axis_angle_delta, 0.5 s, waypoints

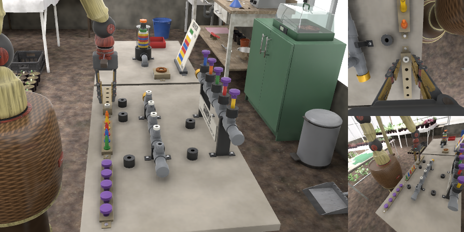R 329 284 72, -1 0 -100, -100 -10 1, 34. Camera 504 -1079 697, 6 89 -46, 100 -5 4

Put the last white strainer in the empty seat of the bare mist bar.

position: 0.0 -0.1 -2.1; rotation: -0.61 0.79 -0.04 0.2; gripper: 1.7
